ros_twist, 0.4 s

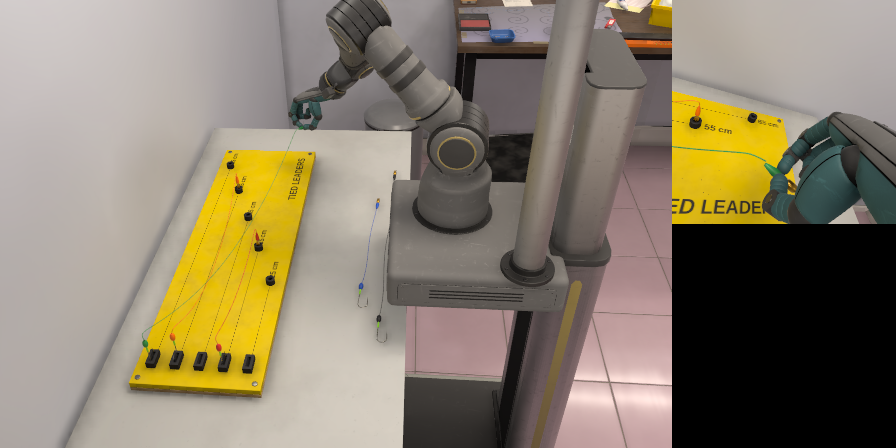R 387 -297 144, 18 23 -96, 86 -52 3, 0, tips 15 31 90, 16 46 91, 5 38 54. Base. Camera 149 1021 935, 10 -77 -63, -99 -10 -4

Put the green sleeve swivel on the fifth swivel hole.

twist: {linear: {x: 0.221, y: 0.039, z: 0.028}, angular: {x: 0.25, y: -0.13, z: -0.30}}
gripper: {position: 0.000}
thumb: {thumb_x: 0.000, thumb_y: 0.000, thumb_z: 0.000}
index: {index_x: 0.000, index_y: 0.000, index_z: 0.000}
middle: {middle_x: 0.000, middle_y: 0.000, middle_z: 0.000}
cmd_vel: {linear: {x: 0.000, y: 0.000}, angular: {z: 0.000}}
